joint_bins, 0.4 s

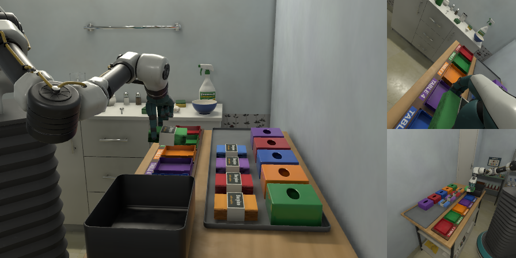R joints -2 64 128 77 -68 -16, 389 -295 181, 0 0 -100, 64 77 0, 75, tips 15 -2 125, 24 88 125, 7 88 125, -10 43 56, -22 42 51. Torso joints 399. Base. Camera -177 -1194 486, 60 75 -28, 78 -62 -1

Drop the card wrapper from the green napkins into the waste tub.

129 127 128 128 127 128 160 128 128 128 128 128 128 128 128 128 128 128 128 128 128 128 128 76 92 123
